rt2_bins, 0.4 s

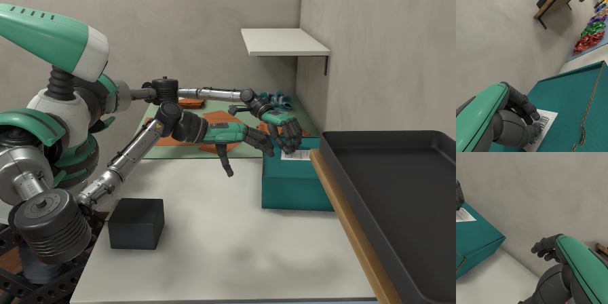R 576 -112 1002, 48 11 -87, 85 18 50, 90, tips 15 -6 124, 21 99 125, 4 99 125, -13 100 122, -28 100 105. L 695 169 913, 34 -37 -86, -59 63 -50, 2, tips 14 -40 124, 21 -57 125, 4 -57 125, -12 -57 122, -28 -59 109. Base. Camera 574 -1029 1418, -5 92 -40, 100 5 0

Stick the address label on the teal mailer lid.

0 128 128 128 128 128 128 16 128 128 128 128 128 128 128 128 128 128 128 128 128 128 128 128 130 127 128 128 128 234 129 131 129 128 128 128 128 128 128 128 128 128 128 128 128 128 128 128
